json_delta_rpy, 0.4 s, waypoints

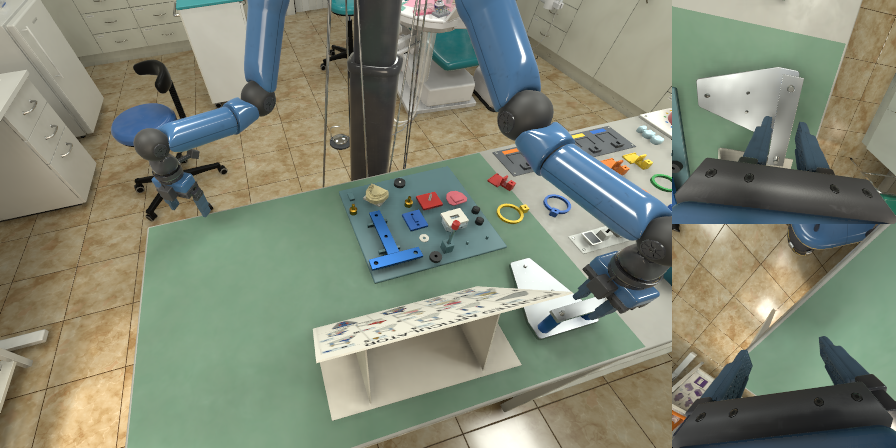R 492 -397 66, 0 0 -100, 0 100 0, 94. L 541 600 114, -1 3 -100, 85 53 0, 34. Base. Camera 957 211 761, -58 -21 -79, -29 96 -4

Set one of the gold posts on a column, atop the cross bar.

{"right": {"position": {"x": -0.1, "y": 0.2, "z": 0.0}}, "left": {"position": {"x": -79.4, "y": -120.4, "z": 10.8}, "rotation": {"roll": 2.6, "pitch": -5.8, "yaw": 0.0}, "grip": 0.33}, "base": {"forward": 0.1, "left": 0.0, "turn_left": 0.0}}
